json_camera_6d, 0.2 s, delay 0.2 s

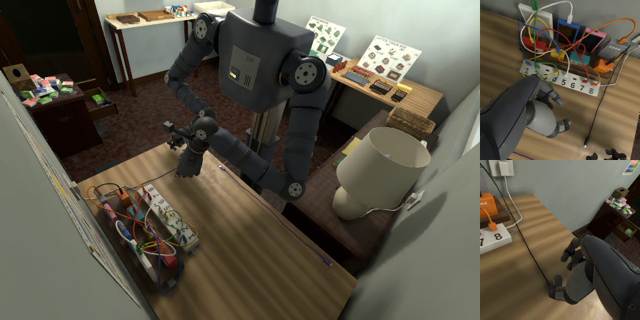R -277 -35 1039, -19 88 45, -96 -25 9, 15, tips 17 25 106, 17 67 107, 6 44 73, -10 40 65, -22 39 59. L -218 21 812, -45 6 89, 18 -97 16, 15, tips 15 -24 124, 15 -65 125, 6 -44 74, -10 -40 65, -21 -39 59. Base. Camera 856, 12 -68 -72
{"right": {"position": [-0.277, -0.035, 1.039], "rotation": [-0.189, 0.413, -0.891, -0.964, -0.253, 0.087], "gripper": 0.015, "thumb": [0.017, 0.025, 0.106], "index": [0.017, 0.067, 0.107], "middle": [0.006, 0.044, 0.073], "ring": [-0.010, 0.040, 0.065], "little": [-0.022, 0.039, 0.059]}, "left": {"position": [-0.218, 0.021, 0.812], "rotation": [-0.875, -0.236, -0.423, 0.184, -0.970, 0.162], "gripper": 0.015, "thumb": [0.015, -0.024, 0.124], "index": [0.015, -0.065, 0.125], "middle": [0.006, -0.044, 0.074], "ring": [-0.010, -0.040, 0.065], "little": [-0.021, -0.039, 0.059]}, "base": [0.000, 0.000, 0.000]}

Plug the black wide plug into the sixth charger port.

{"right": {"position": [-0.249, -0.014, 1.110], "rotation": [-0.288, 0.404, -0.868, -0.933, -0.322, 0.160], "gripper": 0.016, "thumb": [0.017, 0.025, 0.107], "index": [0.017, 0.068, 0.108], "middle": [0.006, 0.044, 0.075], "ring": [-0.010, 0.040, 0.067], "little": [-0.021, 0.039, 0.059]}, "left": {"position": [-0.212, 0.004, 0.810], "rotation": [-0.889, -0.173, -0.424, 0.176, -0.984, 0.032], "gripper": 0.015, "thumb": [0.015, -0.027, 0.124], "index": [0.015, -0.068, 0.125], "middle": [0.006, -0.044, 0.074], "ring": [-0.010, -0.040, 0.066], "little": [-0.021, -0.039, 0.060]}, "base": [0.000, 0.000, 0.000]}
